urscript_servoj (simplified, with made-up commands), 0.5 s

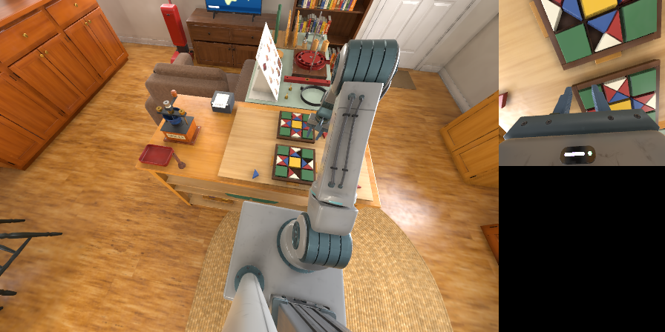R joints -2 45 -12 99 14 38 -5, 589 -56 81, 0 1 -100, 22 98 1, 38. Torso joints 536. Base. Camera -12 162 757, 47 9 -88, 19 -98 0
servoj([-0.0380, 0.7805, -0.2031, 1.7229, 0.2453, 0.6683, -0.0790])
rq_move(168)
set_torso([0.536])
set_base([0.000, 0.000, 0.0000])

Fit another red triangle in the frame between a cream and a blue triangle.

servoj([0.0683, 0.9794, -0.2494, 1.3566, 0.2830, 0.8488, 0.0206])
set_base([0.000, 0.000, -0.0001])
